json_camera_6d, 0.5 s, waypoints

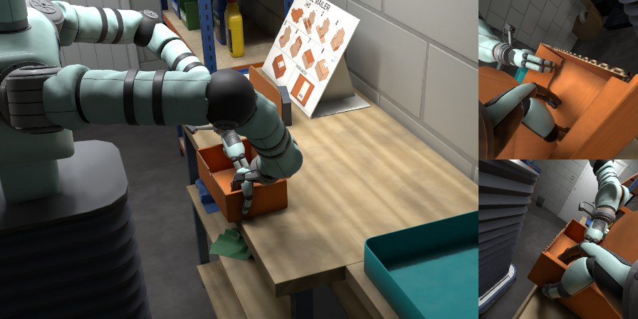R 2 98 1404, -19 87 45, -34 -49 80, 40, tips 13 13 105, 18 66 106, 4 66 105. L 8 39 1538, 29 81 51, -32 -42 85, 48, tips 11 -9 104, 17 -69 105, 4 -70 105. Base. Camera 1659, -7 -87 -49
{"right": {"position": [0.002, 0.098, 1.404], "rotation": [-0.920, -0.003, -0.391, -0.341, -0.486, 0.805], "gripper": 0.040, "thumb": [0.013, 0.013, 0.105], "index": [0.018, 0.066, 0.106], "middle": [0.004, 0.066, 0.105]}, "left": {"position": [0.008, 0.039, 1.538], "rotation": [-0.901, 0.412, -0.136, -0.320, -0.419, 0.850], "gripper": 0.048, "thumb": [0.011, -0.009, 0.104], "index": [0.017, -0.069, 0.105], "middle": [0.004, -0.070, 0.105]}, "base": [0.000, 0.000, 0.000]}

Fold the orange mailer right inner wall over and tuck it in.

{"right": {"position": [0.004, 0.099, 1.405], "rotation": [-0.915, -0.024, -0.402, -0.339, -0.493, 0.801], "gripper": 0.032, "thumb": [0.013, 0.018, 0.105], "index": [0.018, 0.060, 0.106], "middle": [0.004, 0.064, 0.105]}, "left": {"position": [0.010, 0.047, 1.544], "rotation": [-0.903, 0.406, -0.140, -0.323, -0.427, 0.844], "gripper": 0.047, "thumb": [0.013, -0.011, 0.104], "index": [0.017, -0.070, 0.106], "middle": [0.004, -0.069, 0.105]}, "base": [0.000, 0.000, 0.000]}
